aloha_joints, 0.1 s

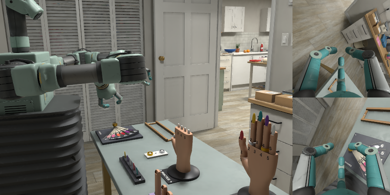R joints 95 13 -97 131 -152 66 28, 367 154 930, 28 69 -66, 10 -71 -70, 44, tips 0 -30 146, 26 15 146, -26 16 146. L joints 100 67 -98 108 -157 83 38, 611 447 972, 71 28 -64, 66 6 75, 26, tips 0 21 146, 18 -11 147, -18 -11 147. Torso joints 274. Base. Camera 295 -1040 1201, 20 96 -21, 98 -21 -3
[1.743, 1.162, -1.704, 1.892, -2.732, 1.445, 0.658, 0.18, 0.000, 0.021, 0.146, 0.018, -0.011, 0.147, -0.018, -0.011, 0.147, 1.653, 0.224, -1.691, 2.293, -2.658, 1.144, 0.495, 0.31, 0.000, -0.030, 0.146, 0.026, 0.015, 0.146, -0.026, 0.016, 0.146, 0.274, 0.000, 0.000, 0.000]

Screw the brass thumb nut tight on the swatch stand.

done
